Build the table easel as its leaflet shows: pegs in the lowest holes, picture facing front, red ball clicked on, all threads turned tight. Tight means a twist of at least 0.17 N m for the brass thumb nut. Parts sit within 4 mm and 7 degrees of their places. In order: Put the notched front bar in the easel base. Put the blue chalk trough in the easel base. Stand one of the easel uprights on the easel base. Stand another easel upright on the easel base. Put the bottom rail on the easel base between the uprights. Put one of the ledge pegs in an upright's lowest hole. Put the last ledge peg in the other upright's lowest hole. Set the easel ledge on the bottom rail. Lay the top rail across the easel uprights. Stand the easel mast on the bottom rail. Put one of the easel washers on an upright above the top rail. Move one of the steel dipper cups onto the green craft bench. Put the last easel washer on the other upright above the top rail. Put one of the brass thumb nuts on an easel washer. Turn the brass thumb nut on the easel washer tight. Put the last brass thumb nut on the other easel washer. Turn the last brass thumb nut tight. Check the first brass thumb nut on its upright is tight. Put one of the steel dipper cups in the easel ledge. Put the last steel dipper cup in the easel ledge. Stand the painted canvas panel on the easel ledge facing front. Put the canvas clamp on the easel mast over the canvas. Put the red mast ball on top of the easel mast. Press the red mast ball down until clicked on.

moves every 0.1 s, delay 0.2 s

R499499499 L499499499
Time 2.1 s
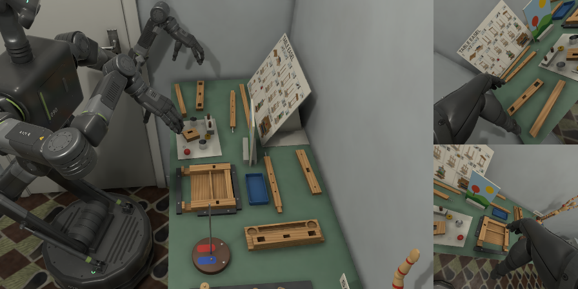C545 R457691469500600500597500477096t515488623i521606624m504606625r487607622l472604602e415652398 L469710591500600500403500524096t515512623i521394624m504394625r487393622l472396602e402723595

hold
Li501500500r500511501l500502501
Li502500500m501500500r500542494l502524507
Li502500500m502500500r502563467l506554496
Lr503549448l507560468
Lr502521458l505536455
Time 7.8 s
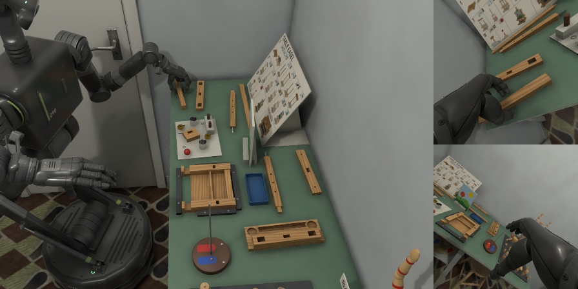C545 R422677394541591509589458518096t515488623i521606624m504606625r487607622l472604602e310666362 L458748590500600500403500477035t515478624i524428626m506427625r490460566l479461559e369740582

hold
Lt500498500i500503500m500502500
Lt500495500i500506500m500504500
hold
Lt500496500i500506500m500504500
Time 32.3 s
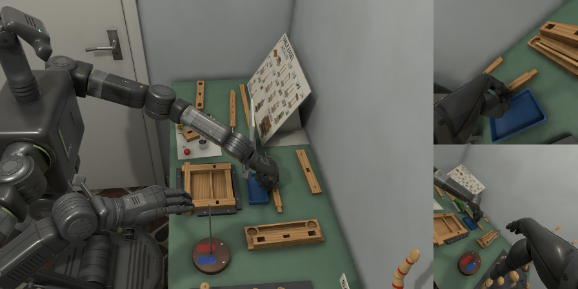C545 R470677374537591521579458544096t515488623i521606624m504606625r487607622l472604602e373666309 L543749451500600500400500493000t515459623i524446624m507445624r490460563l479461557e453689493

L499473501m499506497r500500497l500500498e505484506
L499474501e505482505
L499479501t502487495m499507497r500499497l500499498e504485504
L499489501
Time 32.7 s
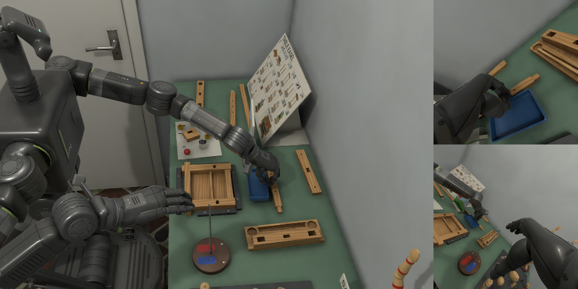C545 R470677374537591521579458544096t515488623i521606624m504606625r487607622l472604602e373666309 L543742451500600500400500493000t515459623i524446625m507445624r490460560l479460554e454685496

hold
Lr499499499l500499498
hold
hold
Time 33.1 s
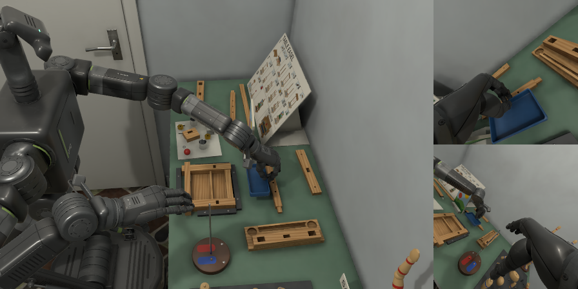C545 R470677374537591521580458544096t515488623i521606624m504606625r487607622l472604602e373666309 L543737451500600500400500493000t515459623i524446625m506446624r490459557l479459552e455682497

Lr500498499
L499498501
L498498501
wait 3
L486497501
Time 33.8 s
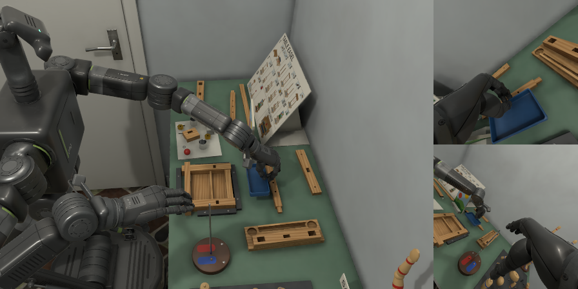C545 R470677373537591521580458544096t515488623i521606624m504606625r487607622l472604602e373666309 L542737451500600500400500493000t515459623i524446625m506446624r490457556l478458551e455682498

L471496501500500499500
L456495503499500498500
L449495504499500497500
L444495504499500497500e493504542
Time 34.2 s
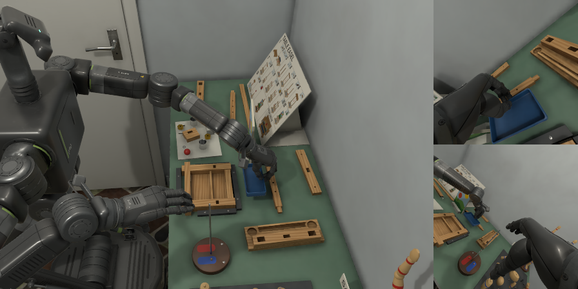C545 R470677373537591521580458544096t515488623i521606624m504606625r487607622l472604602e373666309 L538736451501600500400501493000t515459623i524446625m506446624r490457556l478458551e455682504

L444495503499500497500e493502534
L444494502499500498500
L445495503499500498500
L447498503500500498500
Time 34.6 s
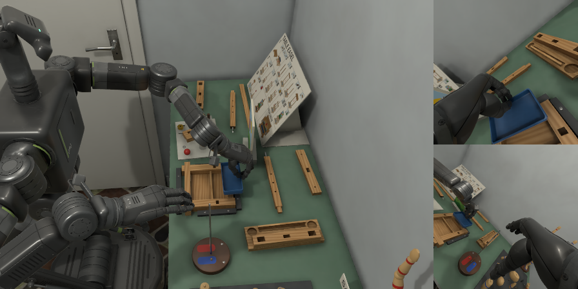C545 R470677374537591521579458544096t515488623i521606624m504606625r487607622l472604602e373666309 L518734452506600499400506493000t515459623i524446625m506446624r490457556l478458551e452684521

L452502503500500498500e494506514
L467510502e495507508
L483517501e496509503
L495514501
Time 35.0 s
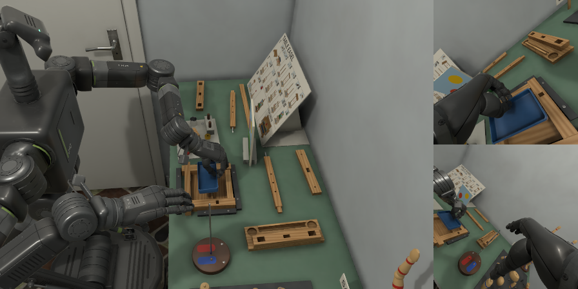C545 R470677374537591521579458544096t515488623i521606624m504606625r487607622l472604602e373666309 L498734452510600498401509493000t515459623i524446625m506446624r490457556l478458551e449687529

L499506501i498508497m500505498
hold
hold
hold
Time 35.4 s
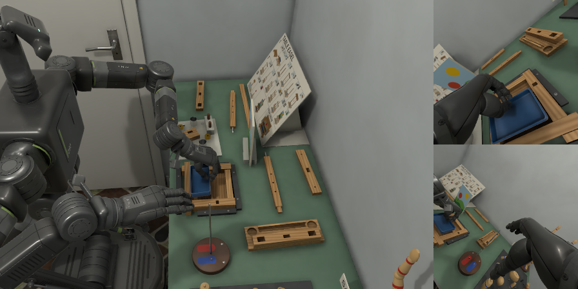C545 R470677373537591521579458544096t515488623i521606624m504606625r487607622l472604602e373666309 L493738453510600498401510493000t515459623i523446625m506446624r490457556l478458551e448689530

hold
hold
L501500501
hold
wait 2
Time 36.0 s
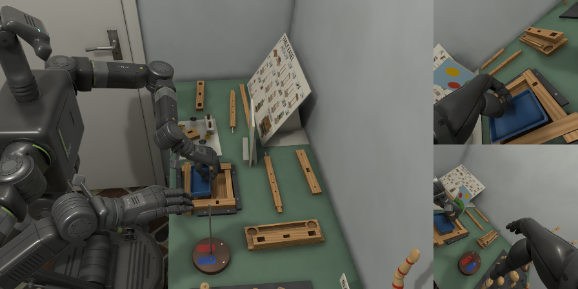C545 R470677374537591521579458544096t515488623i521606624m504606625r487607622l472604602e373666309 L494739453509600498401509492000t515460623i523447625m507446624r490457556l478458551e448689530

hold
hold
Lm499506497
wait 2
L500499501500499500500
L500500501501498500500
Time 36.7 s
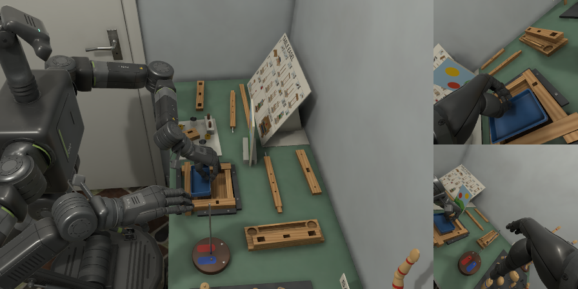C545 R470677374537591521579458544096t515488623i521606624m504606625r487607622l472604602e373666309 L494739453509600498401509493000t515460623i523447625m506446624r490457556l478458551e448689530

L500505501
L500510500
L498511500
L497509500
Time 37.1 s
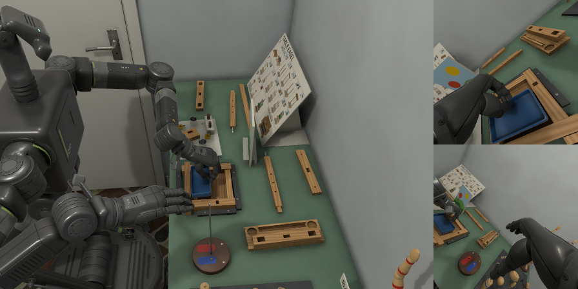C545 R470677373537591521579458544096t515488623i521606624m504606625r487607622l472604602e373666309 L494740453509600499401509491000t515460623i523447625m506446624r490457556l478458551e448690529

L497508501
L498508501
L499508501
L500508501
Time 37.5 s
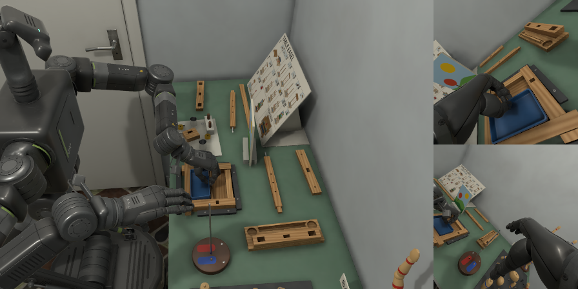C545 R470677374537591521579458544096t515488623i521606624m504606625r487607622l472604602e373666309 L493744453509600499401509491000t515460623i523447625m506446624r490457556l478458551e447692529

L500505501
hold
hold
Lt501491497i499506498m500505498
